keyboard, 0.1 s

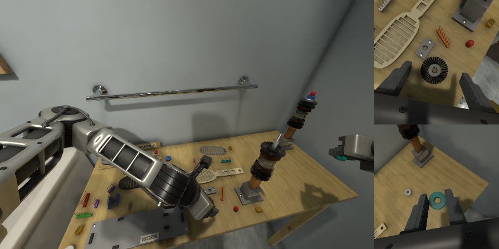R 446 284 254, 29 74 61, 90 0 -43, 28. L 56 426 199, 42 86 27, 54 0 -84, 81. Base. Camera 1246, 0 58 82, 100 0 0

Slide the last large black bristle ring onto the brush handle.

R> a10 r5 w3 q4 x5
